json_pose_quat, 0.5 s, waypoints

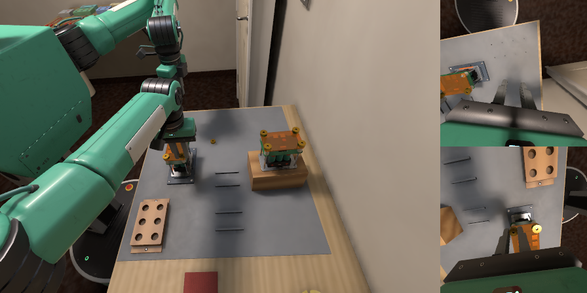R 470 59 119, 0 0 -100, -96 -28 -1, 18. L 386 281 170, 0 0 -100, 9 100 0, 28. Base. Camera 707 -286 592, -21 63 -75, 97 24 -7
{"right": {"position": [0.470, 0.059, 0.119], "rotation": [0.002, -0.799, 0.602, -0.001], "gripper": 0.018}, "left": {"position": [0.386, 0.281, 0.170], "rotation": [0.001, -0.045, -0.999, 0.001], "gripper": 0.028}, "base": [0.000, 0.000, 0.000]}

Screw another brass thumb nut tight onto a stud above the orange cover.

{"right": {"rotation": [0.001, -0.991, 0.131, -0.003], "gripper": 0.033}, "left": {"position": [0.385, 0.281, 0.170]}}
